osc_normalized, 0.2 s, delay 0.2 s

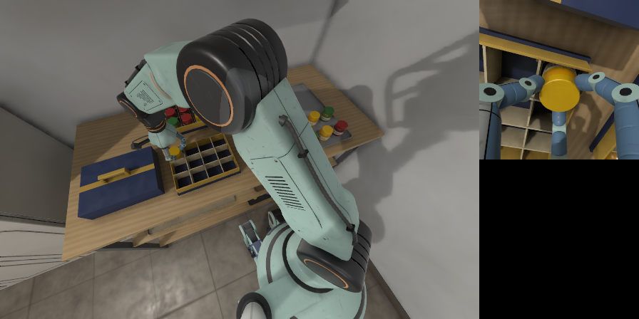R 449 297 887, -1 0 -100, 96 -27 -1, 40, tips 0 -27 146, 25 14 146, -24 14 146. Base. Camera 37 185 1433, 44 -19 -88, -39 -92 0

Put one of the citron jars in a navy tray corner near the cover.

[0.000, 0.000, 0.000, -0.013, 0.005, 0.000, 0.65, 0.000, -0.021, 0.009, 0.026, 0.016, 0.017, -0.030, 0.015, 0.012, 0.000, 0.000, 0.000]
